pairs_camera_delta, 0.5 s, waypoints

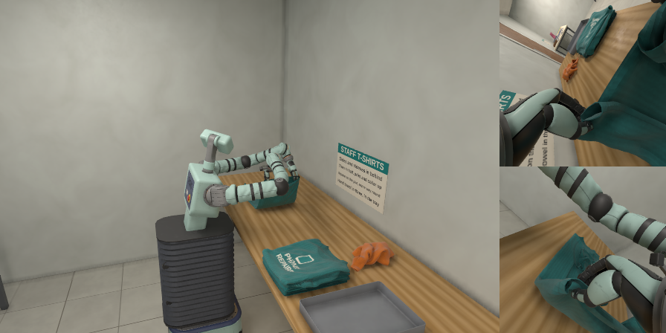R 111 98 2107, 1 95 31, -20 -30 93, 2, tips 13 32 104, 19 46 105, 4 48 105. L 286 76 2169, 22 90 39, -38 -29 88, 2, tips 13 -34 104, 18 -48 105, 3 -50 105. Base. Camera 960, -1 -95 -31

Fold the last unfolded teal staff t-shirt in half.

R: position x=+0 y=-1 z=-1 rotation rx=-0.2 ry=+0.1 rz=-0.1 grip=-2 thumb thumb_x=+2 thumb_y=+21 thumb_z=-9 index index_x=-2 index_y=-12 index_z=-5 middle middle_x=+0 middle_y=-6 middle_z=-3 | L: position x=+0 y=+0 z=+0 grip=-2 thumb thumb_x=+1 thumb_y=-6 thumb_z=-3 index index_x=-1 index_y=+5 index_z=-1 middle middle_x=+0 middle_y=+2 middle_z=-1 | base forward=-4 left=+65 turn_left=+0.0
